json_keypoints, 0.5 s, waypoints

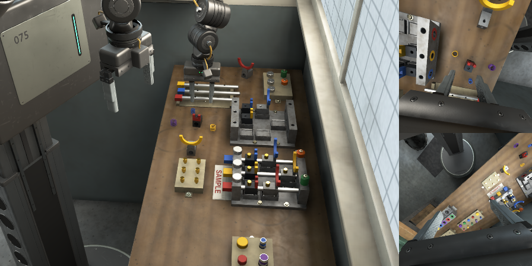R 311 42 406, 0 0 -100, 0 100 0, 110. L 218 471 102, 2 -6 -100, -88 -48 1, 48. Base. Camera 875 -577 964, -42 65 -63, 84 54 0
{"right": {"points": [310.6, 41.5, 526.3, 311.2, -23.1, 406.1, 310.8, 106.9, 406.6]}, "left": {"points": [215.4, 478.3, 222.1, 187.9, 455.3, 102.7, 247.6, 487.7, 102.0]}, "base": [0.0, 0.0, 0.000]}

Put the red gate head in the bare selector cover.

{"right": {"points": [311.3, 42.0, 525.6, 311.9, -22.6, 405.5, 311.5, 107.4, 405.8]}, "left": {"points": [203.6, 470.4, 191.9, 174.4, 449.9, 72.4, 237.7, 474.5, 72.0]}}
